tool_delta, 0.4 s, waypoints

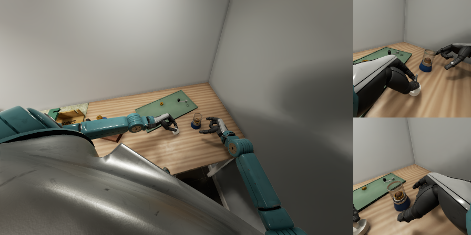R 156 547 347, -69 61 39, 49 0 87, 57, tips 15 -1 125, 15 98 126, 6 44 74. L -8 561 337, 69 68 -25, -34 0 -94, 0, tips 15 -36 124, 16 -55 125, 6 -44 63. Base. Head 30 54. Camera 606, 0 81 59, 100 0 0

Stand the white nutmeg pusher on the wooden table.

R504412501508503495484t500513500i500494500m500500500 L498500502t500501500i500499500m500501500 B500500500 E500500
